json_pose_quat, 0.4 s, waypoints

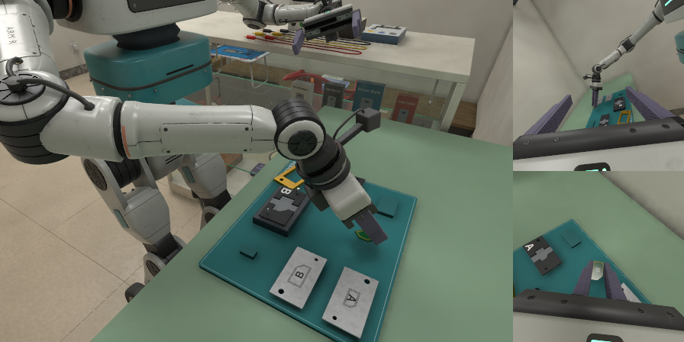R 645 -50 58, 39 44 -81, 75 -66 0, 25. L 373 243 269, 39 -92 -7, -87 -35 -34, 128. Base. Camera 714 -469 457, -49 64 -59, 80 60 -1
{"right": {"position": [0.645, -0.050, 0.058], "rotation": [0.125, -0.867, -0.391, -0.283], "gripper": 0.025}, "left": {"position": [0.373, 0.243, 0.269], "rotation": [0.271, 0.530, -0.504, 0.626], "gripper": 0.128}, "base": [0.000, 0.000, 0.000]}

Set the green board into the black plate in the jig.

{"right": {"position": [0.555, -0.055, 0.075], "rotation": [0.185, -0.763, -0.569, -0.245], "gripper": 0.020}}
